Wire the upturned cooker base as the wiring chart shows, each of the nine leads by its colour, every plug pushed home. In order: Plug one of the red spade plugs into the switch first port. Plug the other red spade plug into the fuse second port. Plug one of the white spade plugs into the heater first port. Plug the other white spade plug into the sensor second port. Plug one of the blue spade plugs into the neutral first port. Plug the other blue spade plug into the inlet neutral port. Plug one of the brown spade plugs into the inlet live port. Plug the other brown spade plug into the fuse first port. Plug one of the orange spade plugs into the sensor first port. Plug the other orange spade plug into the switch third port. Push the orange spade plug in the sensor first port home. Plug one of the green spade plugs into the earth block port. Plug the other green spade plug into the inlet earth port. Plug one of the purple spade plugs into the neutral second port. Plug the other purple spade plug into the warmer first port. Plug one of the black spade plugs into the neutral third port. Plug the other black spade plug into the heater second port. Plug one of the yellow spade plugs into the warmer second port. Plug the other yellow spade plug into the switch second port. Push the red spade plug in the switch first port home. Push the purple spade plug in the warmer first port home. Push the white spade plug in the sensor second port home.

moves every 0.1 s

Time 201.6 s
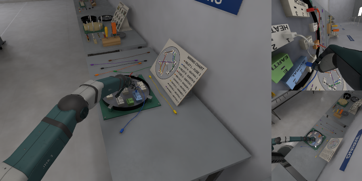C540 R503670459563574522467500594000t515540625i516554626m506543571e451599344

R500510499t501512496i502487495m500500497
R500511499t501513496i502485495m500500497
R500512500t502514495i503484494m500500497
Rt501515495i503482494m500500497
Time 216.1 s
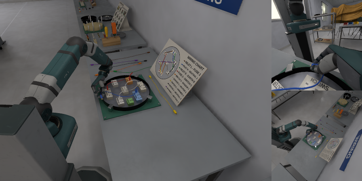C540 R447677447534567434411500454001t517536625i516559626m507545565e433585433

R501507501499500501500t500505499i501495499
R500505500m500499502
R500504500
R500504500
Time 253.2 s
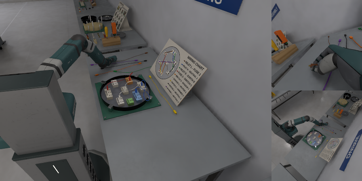C540 R446683585465545582592500540000t514536625i516558626m507544565e422596473

R513447491497501499500t501509498i501491497
R516443488496502498500t502509497
R518440487496502498500t502512497i502490497m500501499
R519440487496502498500t502513496i502488496
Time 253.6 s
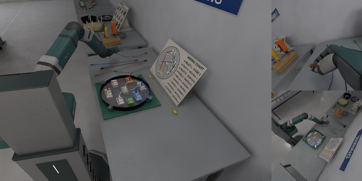C540 R453660580468549581593499537001t514535625i516558626m507545564e422576465

R518440487496502498500t502514496i502487496
R518440487496502499500t502515495i502485494
R518440486495502499500t502516495i503484494
R518441486495502499500t502514496i502486495
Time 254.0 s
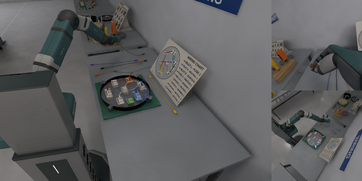C540 R460636574471555579594500535001t514535625i516558626m507545563e422560454

R519441486496502499500t502510497i502491497
R519441486496502499500t502508498i501492498
R523442487496502498500
R526443488496503498500t501509497i501491497m500499501
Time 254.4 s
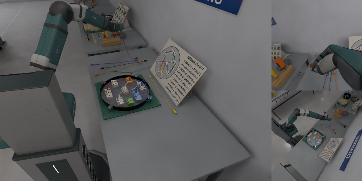C540 R468612569475560576595500532002t515535625i516558626m507545563e421550443

R527444489496503499500i501491497
R527444487496503499500
R524446483497503499500
R520451477497503500500
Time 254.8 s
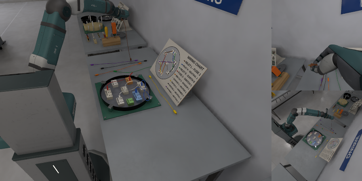C540 R479589563479564574596500527001t515535625i516558626m507544564e421546437

R508460465496503501500
R497469453496503501500
R488474445496502501500t501510497i502490497
R485477443496502502500t501512496i502489496m500501499
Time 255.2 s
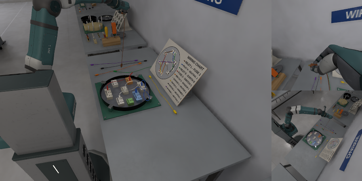C540 R479575545481567572597502523001t515535625i516558626m507544564e416537423

R483479444496502502500t501513496i502487496
R482479444496502502500t501514496i502486495
R480478443496502502500t502516495i503485494
R479478443495502502500i503484494
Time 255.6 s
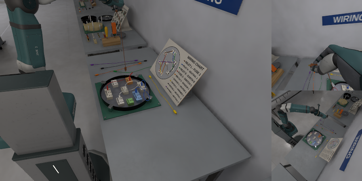C540 R472566522482570569598506520001t515535625i516558626m507545563e405530404

R478479445495502503500
R479480448496502503500
R482484457496502502500
R486488468
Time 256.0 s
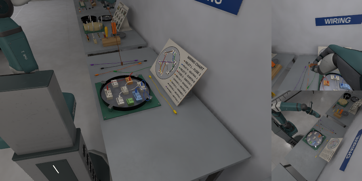C540 R464558501482572567598509516001t515535625i517558626m507545563e394530387

R493494484
R498499495
R500501500499500501500t502512496i501489496
Rt502508498i500492498
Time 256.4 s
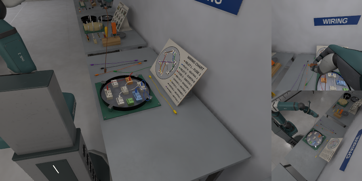C540 R462556497482574565598510515001t515535625i517558626m507545563e391530384

hold
Rm500499501
hold
hold
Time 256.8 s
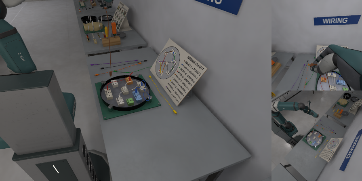C540 R462556497482574565598511515001t516535625i516558626m507544564e391530384

hold
hold
R495500511501497499500
R488500524503494498500
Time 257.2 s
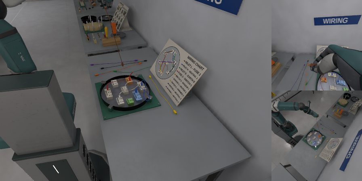C540 R461556498481573565598510517001t516535625i516558626m507544564e392530385

R479500539504491497500
R472500548505489496500t500509497i501491497
R465500552506488496500t500511497i502489496
R462501550507488497500t500512496i502488495m500501499
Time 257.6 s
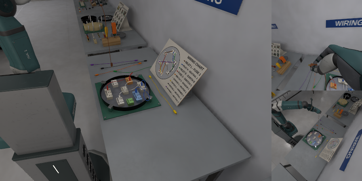C540 R451556516475571566595504531001t515535625i516558626m507544564e397529391

R466500541506490497500t501514496i502487495
R473500529505493498500t502516495i503486495
R484499515503496499500t502517494i503484494
Rt501514495i502486495
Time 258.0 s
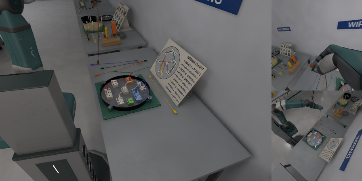C540 R440556528470567568591499542001t515536625i517558626m507545563e399529396

R498499501t501510497i501490497
Rt501508498i501492498
Rm500500501
Ri501491497
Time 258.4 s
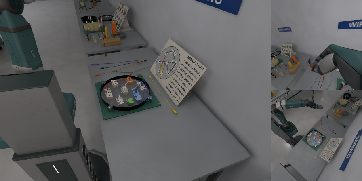C540 R440556529470567568591499542002t515535625i516559626m507545563e399529396

Rm500499501
hold
hold
hold
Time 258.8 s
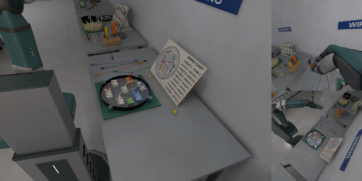C540 R440556529470567568591499542001t515535625i516558626m507544564e399529396

hold
hold
hold
hold
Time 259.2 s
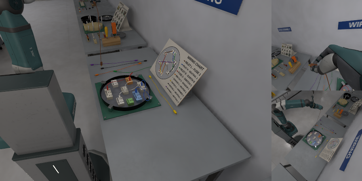C540 R440556529470567568591499542001t515535625i516558626m507544564e399529396

B500500496
B500500485
B500500473
R501500500 B500500470
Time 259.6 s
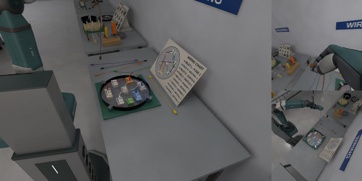C540 R445556527472567569592499538001t515535625i516558626m507544564e400529396

B500500481
R499500500 B496500493
B488500500
B477500501
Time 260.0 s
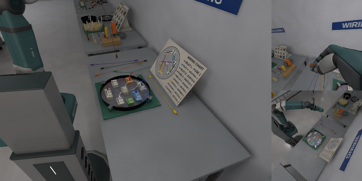C540 R451557524475567570594499535001t515535625i516558626m507544564e400529394

B466500501
B457500501
B449500501
B441500501
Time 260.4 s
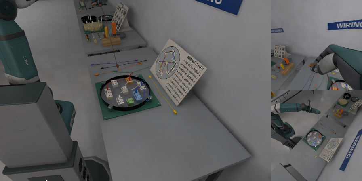C540 R452556507475567570594499535001t515535625i516558626m507544564e402529378

B435500500
B431500500
B429500500
B429500500
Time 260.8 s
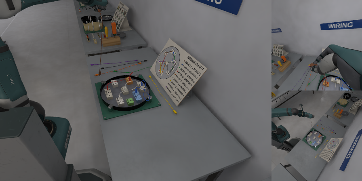C540 R455556479475567570594499535001t515535625i516558626m507544564e405529350

B429500500
B431500500
B436500500
B442500500
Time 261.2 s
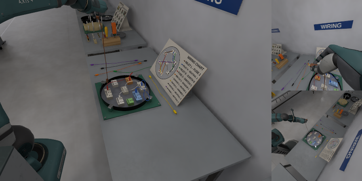C540 R458556451475567570594499535001t515535625i516558626m507544564e408529322

B449500500
B457500500
R500500501 B467500500
B477500500
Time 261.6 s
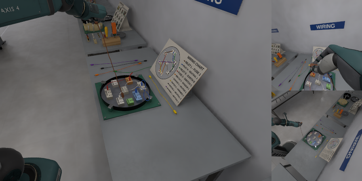C540 R460556433475567570594499535001t515535625i516558626m507544564e410529304

B488500500
B496500497
B501500489
B501500477
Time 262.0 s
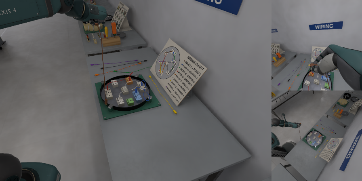C540 R462556430475567570594499534001t515535625i516558626m507544564e411529301

R501500500 B500500465
R501500499 B500500455
R501500499 B500500445
R501500500 B500500437
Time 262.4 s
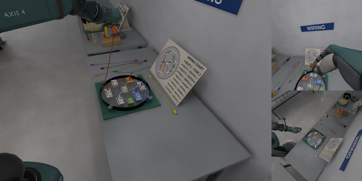C540 R480556422484567573597499523001t515535625i516558626m507544564e413529301

B500500429
B500500423
B500500419
B500500418
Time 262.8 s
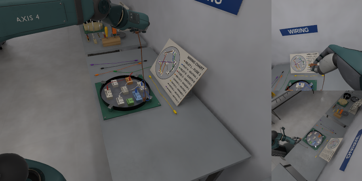C540 R508556404500567574600499501001t515535625i516558626m507544564e417529300

B500500417
B500500418
B500500420
B500500424
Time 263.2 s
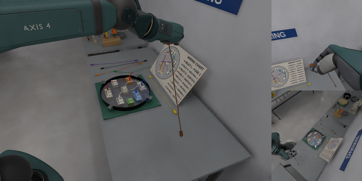C540 R534556378517567572598499478001t515535625i516558626m507544564e421529298

B500500430
B500500438
B500500447
B500500457
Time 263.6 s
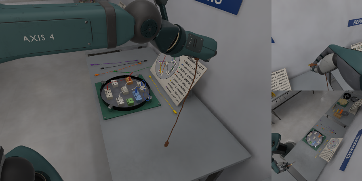C540 R549556354530567568592499461001t515535625i516558626m507544564e423529296

R500500500 B500500468
B500500479
B500500490
R499500501
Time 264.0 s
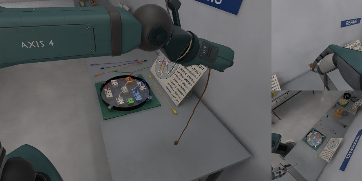C540 R554556345535567566589499454001t515535625i516558626m507544564e424529295

hold
hold
hold
hold
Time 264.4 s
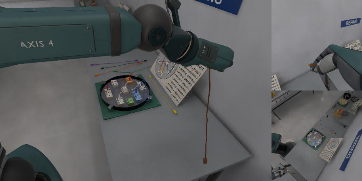C540 R553556345535567566589499455001t515535625i516558626m507544564e424529295

hold
hold
hold
hold
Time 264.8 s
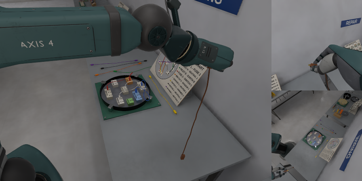C540 R553556345534567566589499455001t515535625i516558626m507544564e424529295

R490500509500498501500
R479501518499495502500
R465502529498492504500
R455503535498490505500
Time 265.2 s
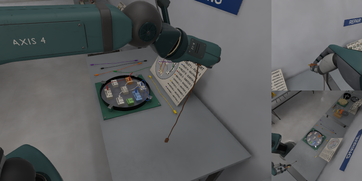C540 R546557351528569567592501460001t515535625i516558626m507544564e421529294

R449503537498489506500t501511496
R446503535498488506500t501513496i502490497m500501499
R446506533497488507500t501514496i502488496
R448511530496488507500t501514495i502486495
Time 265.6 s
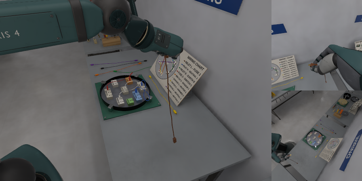C540 R524559365512572568597507475001t515536625i516559626m507545564e413530290

R454524528495489508500t502515495i503484494
R461536527494490509500t502516494
R472545523497492505500
R481549518501494499500
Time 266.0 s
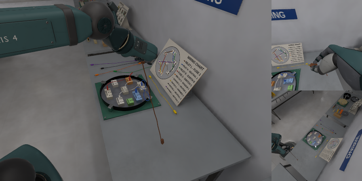C540 R508572374496577564598515488001t515536624i518558626m507545563e412530287

R489549512506496493500
R495548510509498489500
R499546511510498489500
R502543515508498492500
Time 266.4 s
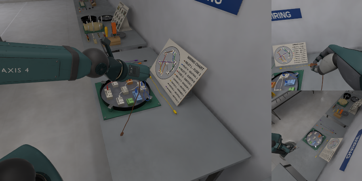C540 R506592379502570571600504493001t514536624i518558626m507545563e412530286

R505538521504497495500
R507534527502496498500t503513496i500486495m500500499
R507532531501496500500t504515495i501485494
R507531533500496500500i501484494
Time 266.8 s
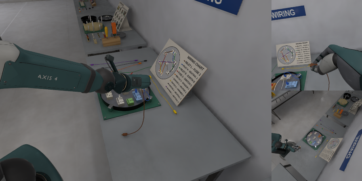C540 R508606390502567574600500498001t515536624i516558626m507545563e423529296

R507531534500496500500
R507531535500496500500t502516494
R507530538500496500500
R509528541500496500500
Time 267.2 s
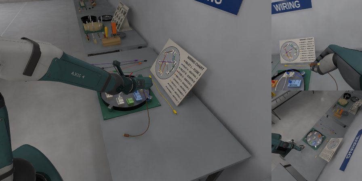C540 R511619404497567574600500504001t516536624i516558626m507545562e436532311

R509527544501496500500
R509527545501496500500
R509528545500496500500
R510528546500496500500
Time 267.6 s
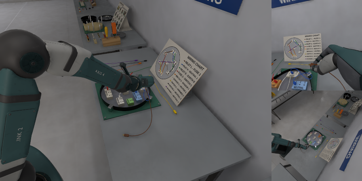C540 R515630422492567574599500510001t516536624i516558626m507545562e448540327

R510530547501496500500t500516495
R510531547501497500500
R510531547501497500500
R510530548500497499500
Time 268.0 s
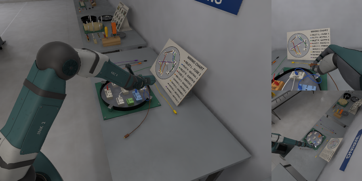C540 R518643442488567573599500515001t515536625i516558626m507545562e456554342

R511529550500497499500
R513528553500497500500
R514527555501497500500
R513527555501497500500
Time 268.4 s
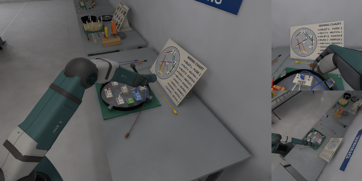C540 R523655464485567572598500520001t515536625i516558626m507545562e462574356

R511529549
R509530540501498499500
R506533524
R504534509
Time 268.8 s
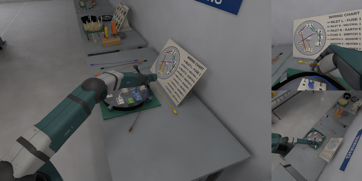C540 R526668480483567572597500524001t515536625i516558626m507545562e465599365

R502528501
R501519499t501512496i502488496
R501509499t500508498i501492498
Rm500500501
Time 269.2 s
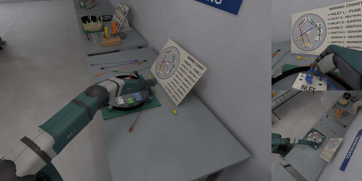C540 R526677481483567572597500523001t515536625i516559626m507545562e465606366

R501500500
Ri502490497m500499502
hold
hold
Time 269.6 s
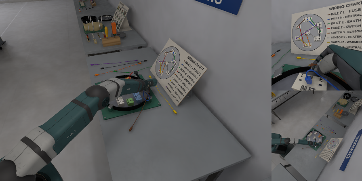C540 R526677481483567572597499523001t515535625i516558626m507544564e466606366

R500502499500500499500i501491497
R500503500500499498500t501507498i501493498m499500501
R500505500m499500502
R500504500m500500503
